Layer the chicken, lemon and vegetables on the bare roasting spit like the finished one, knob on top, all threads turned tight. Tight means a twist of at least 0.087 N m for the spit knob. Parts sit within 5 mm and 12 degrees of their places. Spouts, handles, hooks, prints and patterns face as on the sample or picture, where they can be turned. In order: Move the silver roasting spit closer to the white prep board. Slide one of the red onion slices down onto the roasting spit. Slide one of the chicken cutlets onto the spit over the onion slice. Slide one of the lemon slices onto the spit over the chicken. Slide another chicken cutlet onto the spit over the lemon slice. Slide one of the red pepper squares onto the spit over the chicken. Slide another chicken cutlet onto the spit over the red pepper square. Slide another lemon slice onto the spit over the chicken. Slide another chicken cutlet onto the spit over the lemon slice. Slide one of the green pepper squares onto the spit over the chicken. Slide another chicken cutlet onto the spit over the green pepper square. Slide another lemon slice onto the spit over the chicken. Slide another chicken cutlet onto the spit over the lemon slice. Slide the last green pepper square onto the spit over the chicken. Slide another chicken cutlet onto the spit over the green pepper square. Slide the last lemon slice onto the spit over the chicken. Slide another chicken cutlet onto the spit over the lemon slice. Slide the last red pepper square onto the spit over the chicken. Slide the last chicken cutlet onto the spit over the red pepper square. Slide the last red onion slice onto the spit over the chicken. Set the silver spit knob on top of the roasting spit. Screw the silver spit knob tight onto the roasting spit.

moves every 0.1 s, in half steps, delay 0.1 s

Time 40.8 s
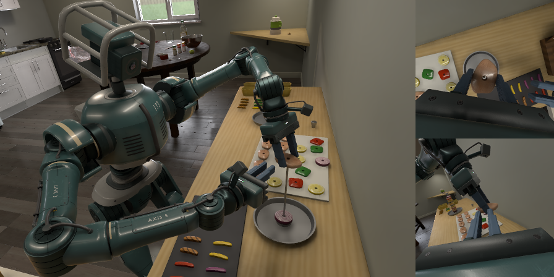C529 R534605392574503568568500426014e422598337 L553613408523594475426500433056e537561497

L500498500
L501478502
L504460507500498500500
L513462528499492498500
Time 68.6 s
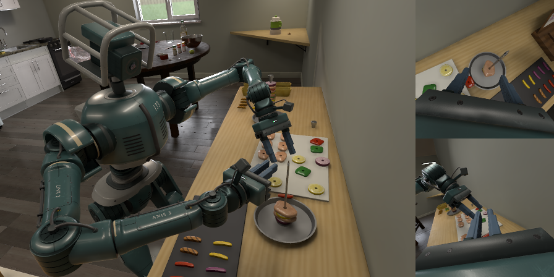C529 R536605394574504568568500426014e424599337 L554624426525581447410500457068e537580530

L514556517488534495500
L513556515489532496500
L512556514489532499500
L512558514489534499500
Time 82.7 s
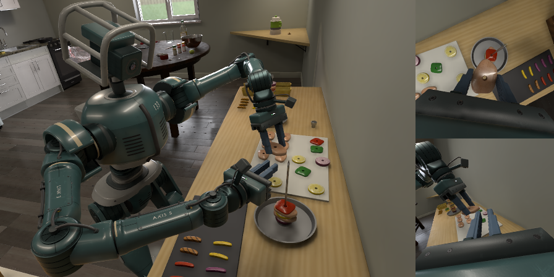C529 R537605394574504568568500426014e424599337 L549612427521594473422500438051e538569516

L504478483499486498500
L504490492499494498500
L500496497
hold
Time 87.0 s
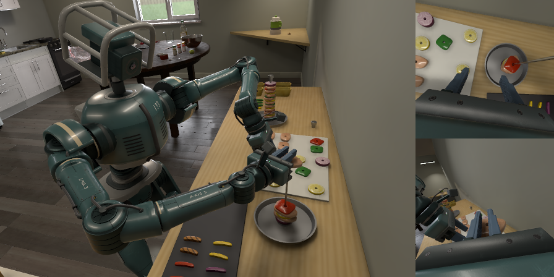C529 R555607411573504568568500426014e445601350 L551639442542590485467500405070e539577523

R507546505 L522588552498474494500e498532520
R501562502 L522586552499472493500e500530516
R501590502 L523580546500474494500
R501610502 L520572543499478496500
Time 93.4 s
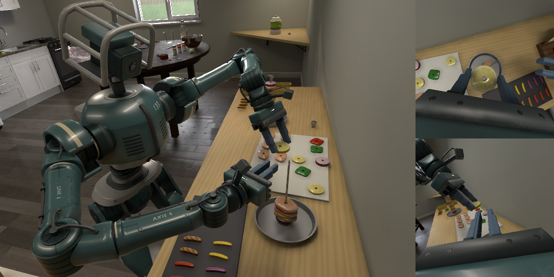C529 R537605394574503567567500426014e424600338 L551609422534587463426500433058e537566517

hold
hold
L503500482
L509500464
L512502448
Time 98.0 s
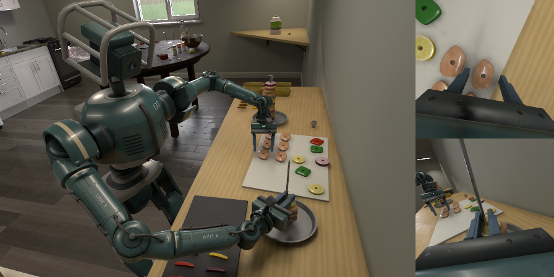C529 R557650412573503568568500426014e445631363 L554666506494594466401499516066e499600570

hold
hold
L502516499500502500497
L503530497500506500496
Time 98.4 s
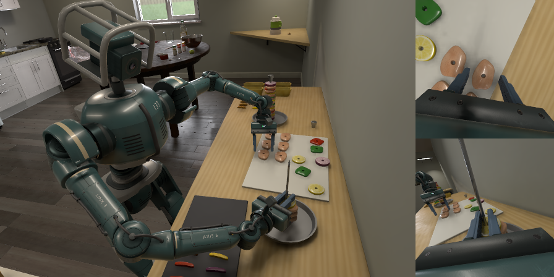C529 R557650412574503568568500426014e445631363 L554666506495594466401500516066e500599569

L502528499
L500520500500500500497
L502512499
L503506500500500500497
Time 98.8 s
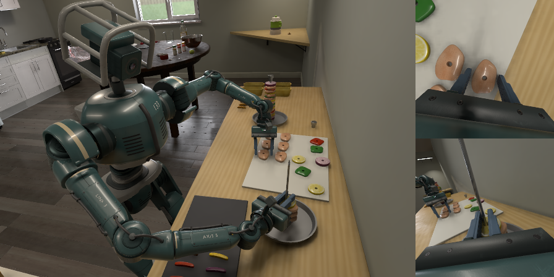C529 R557650412574503568568500426014e445631363 L554672506494594466402500518059e501599569

hold
L500500500500500500497
hold
L500500500500500500497
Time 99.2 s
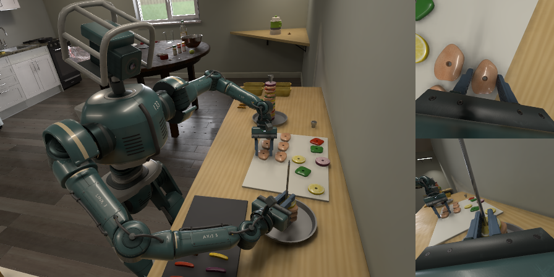C529 R557650412574503568568500426014e445631363 L554672506494594466402500518053e501598569

hold
R499504498
R496486495
R489460491 L500496500
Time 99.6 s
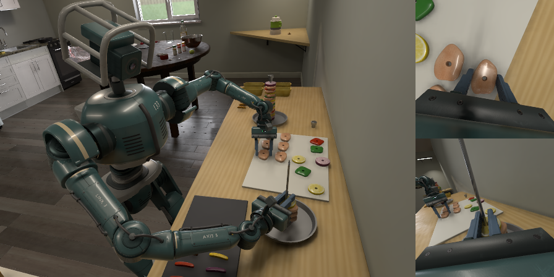C529 R557649412574503568568500426014e444630362 L554672506494594466402500518051e501599569

R476432478 L500480497
R465418467e466446437 L499460493
R458412462e463440437 L498448473500492500500
R458410462e461438444 L497442453500482500500
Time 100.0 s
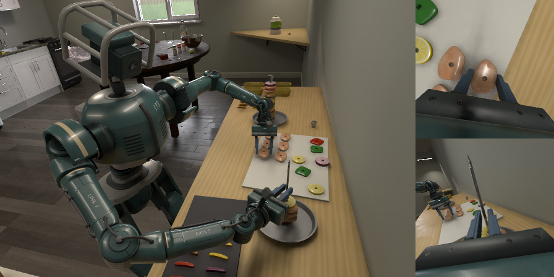C529 R551635407574504567567500426014e438620350 L554666504494594466402500518051e501599569

R459410464e459438451 L496438433500476500500
R459412464e460440458 L495436423500474500500
R462420467e460444465 L494438421500474500500
R467428470e467446473 L494438421500472500500
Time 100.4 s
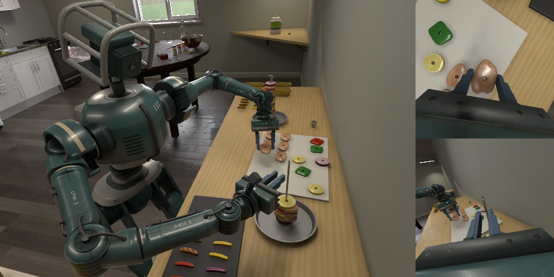C529 R543617400574504567567500426014e431610342 L553654492500594466400500502051e505597567

R476448478 L496438420500472500500
R486468486 L494438419498472501500
R493486495 L494442419498472501500
L496442417500472500500
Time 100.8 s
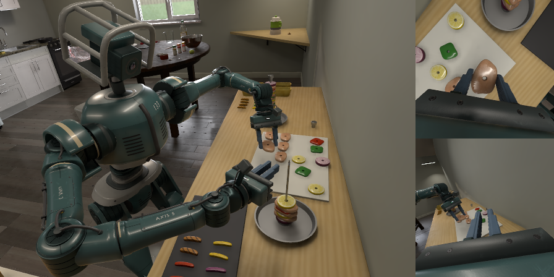C529 R537605395574504567567500426014e425600338 L552639472507594466402500479051e519591557

L496444417500472500500
L495444416500472500500
L495444416500472500500e546446425
L495444416498472501500e540444420
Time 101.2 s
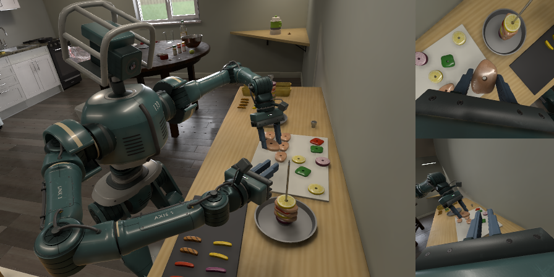C529 R537605395574503567567500426014e425600338 L552628456513594469408500461051e528584546

R499500498 L495446416498472501500e533446415
L493450417500474500500e526448413
L494454421499474498500
L495458429499476498500
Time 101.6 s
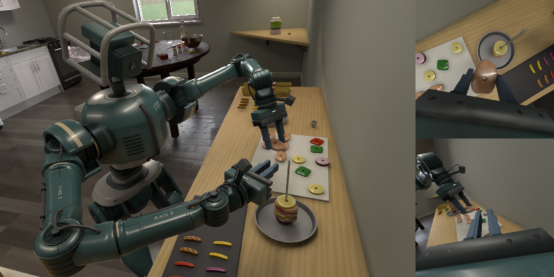C529 R537605394574503567567500426014e425601338 L550615435520594472419500441051e537569522

L497470450500484500500
L499480467500490500500
L500492484
hold
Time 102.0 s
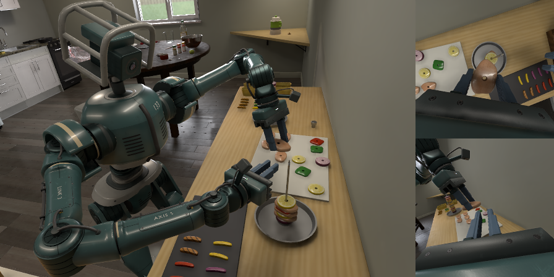C529 R537605394574503567567500426014e425601338 L550609425523594475426500433051e537565513

L501500502
hold
hold
hold
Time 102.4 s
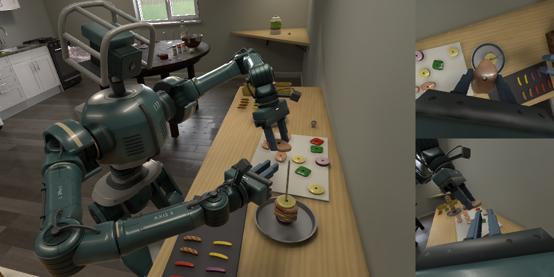C529 R537605394574503567567500426014e425601338 L550609425523594475426500433051e537565513

hold
L505500481
L508502460
L512502443
L514502439
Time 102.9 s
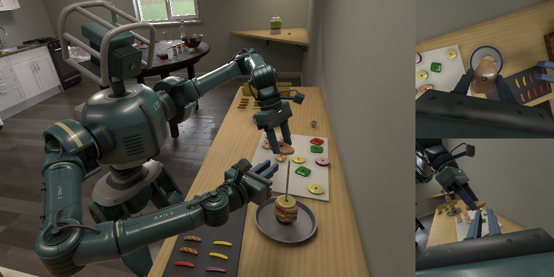C529 R537605394574503567567500426014e425601338 L552610417523594475426500433051e538564506

L512506448
L509510464
L506512482
L502514496
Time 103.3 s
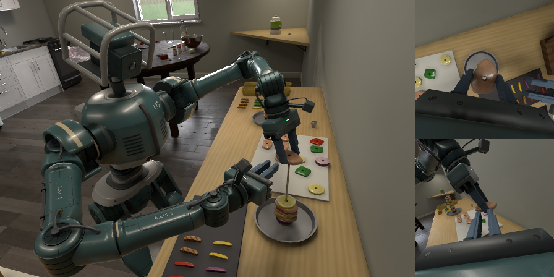C529 R537605394574503567567500426014e425601338 L554611409523594475426500433051e539565497

L500510500
hold
hold
L500502500500500500515
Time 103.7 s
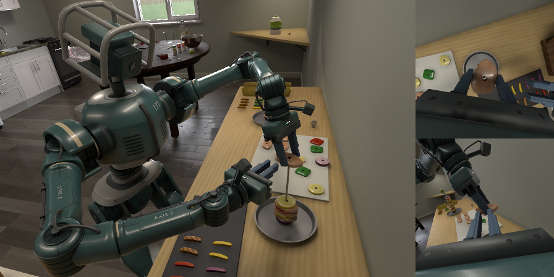C529 R537605395574503567567500426014e425601338 L554613409523594475426500433051e539565498

L500504500
hold
L500498500
L500480503
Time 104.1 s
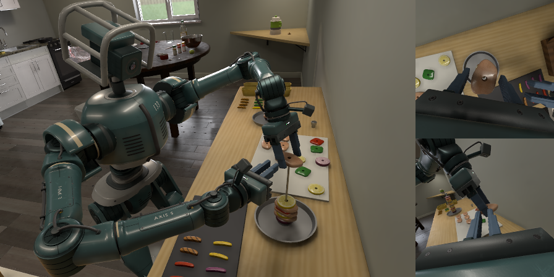C529 R537605394574503567567500426014e425601338 L554613409523594475426500433066e539566498

L500462506e492480506
L498464525
R503498503 L497476549
R521498519 L503492578
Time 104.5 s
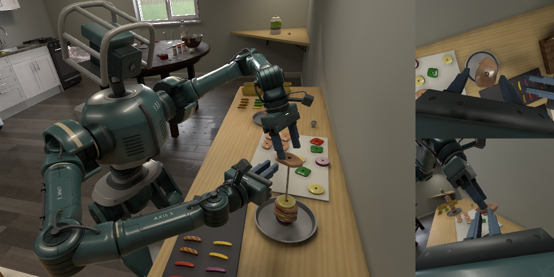C529 R537605394574503567567500426014e425601338 L553606415523594475426500433066e538563503

R541496536 L509508594500498500500
R558498553 L519532594
R568500563 L528550586
R564506558 L539564572
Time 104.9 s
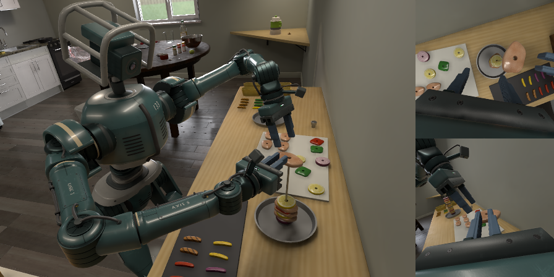C529 R549604405574503568568500426014e438601345 L557612435524594475427500432066e537570522

R553512547 L545572559e491538555
R532526528 L545578551500498500500e490534545
R512542511 L545578548
R504556502 L550580550
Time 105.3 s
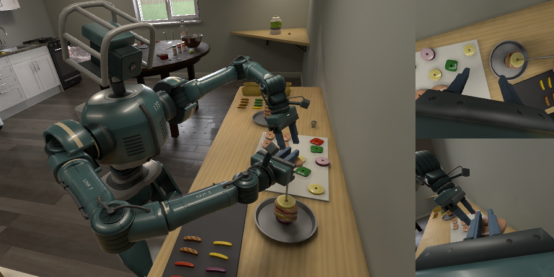C529 R557609412574503567568500426014e446605351 L567629447524594475427500431066e535578533

R503580500 L550580550
R502602499 L550580550
R502616499e495572525 L550580550500498500500
R503620500e497570531 L551580548
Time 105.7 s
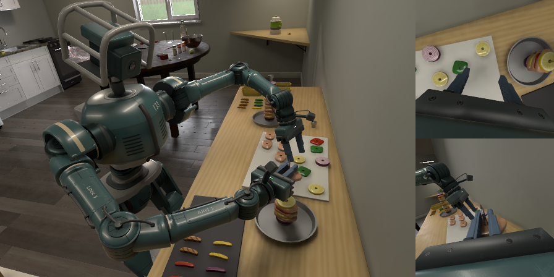C529 R557623412574503568568500426014e445614353 L576644457524594475427500431066e533584538

R502614499e496564532 L551580548
R502596499e499552530 L547574547
R502576499e501538526 L540566542500498500500
R502558499e500528521 L529548528
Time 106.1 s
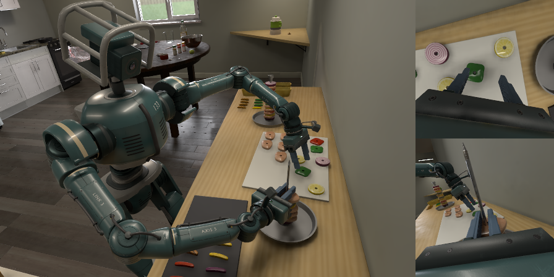C529 R557644412573503568568500427014e445628361 L587662468524594476428500430066e532590540

R502544499e500520516 L520530517
R502534499e501512510 L509514508
Re500508506
L504504499
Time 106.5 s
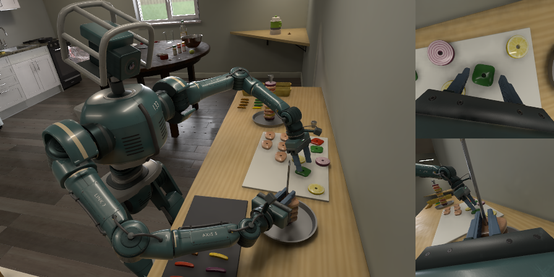C529 R557646412573501568568499427014e445630363 L589666471524594476428500430066e532591540

hold
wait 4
L506504498
hold
hold
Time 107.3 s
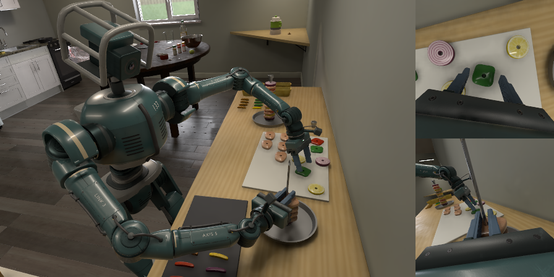C529 R557646412573501568568499427014e445630362 L589666471524594476428500430066e532591540

hold
L503520497498500501497
L503536497498502501500
L504536499500502500497
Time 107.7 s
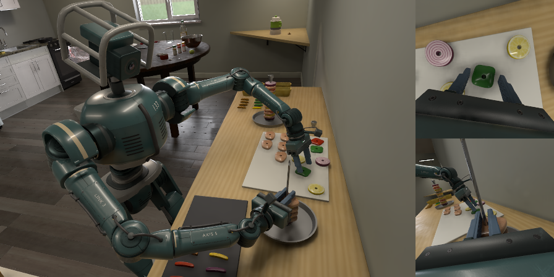C529 R557646412573501568568499427014e445630362 L589669471524594475428500431063e533592539

L504526499
L504514499500500500497
hold
L503506500
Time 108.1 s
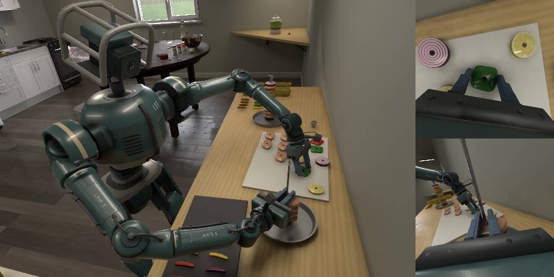C529 R557646412573501568568499427014e445630362 L589672471524594475428500431057e533592538

hold
L503506500501500502497
hold
hold
L503506500500500500497
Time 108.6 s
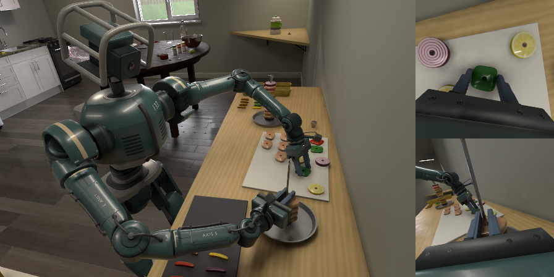C529 R557646412573501568568499427014e445630363 L589672471524594475428500431054e533592538

hold
hold
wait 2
R500512497 L502482499
R496488495 L496456493
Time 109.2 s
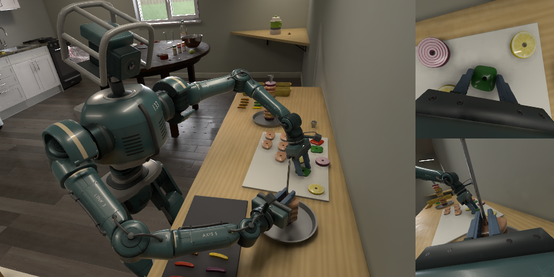C529 R557646412573502568568499427014e445629362 L589672471524594475428500431052e533592539

R484454484 L484436474
R470422473 L467426460e500476497
R459414464 L456422448e505470488
R457414461 L454424445501502502500
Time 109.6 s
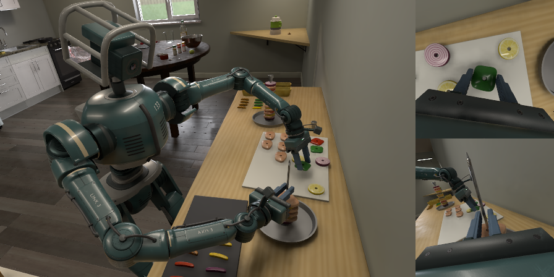C529 R552635408574504567567500426014e439620352 L585658464524594475428500431052e533587539

R455412459 L451424442
R455412462 L451426442
R456416464 L450426440
R460426465 L449428439500502500500
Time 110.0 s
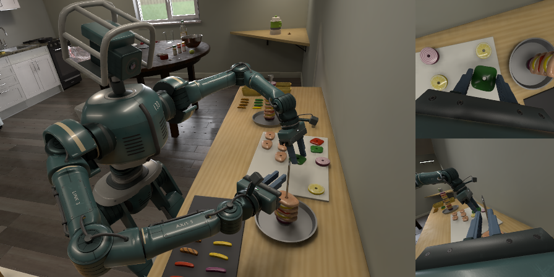C529 R543616400574504567567500426014e429607341 L574641451524594475427500431052e535582534

R473444473 L449428436
R484468484e483470489 L450430437e510458453
R492486494 L449430439
L447432437
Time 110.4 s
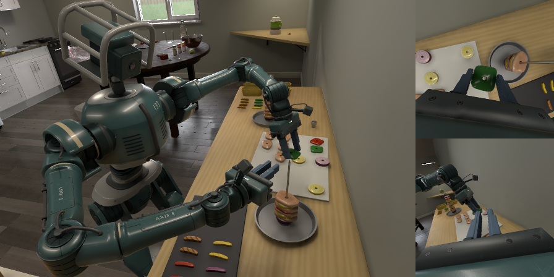C529 R537605395574504567567500426014e425600338 L563625438524594475427500432052e537573524

R500500500 L449436439500502500500
L454444445
L467460460
L479474475
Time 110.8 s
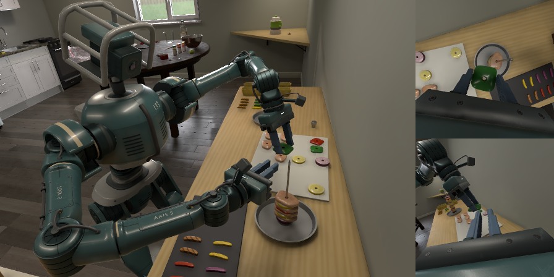C529 R537605394574503567567500426014e425600338 L553612425523594475426500432052e538566513

L491488486
L499498496
hold
hold
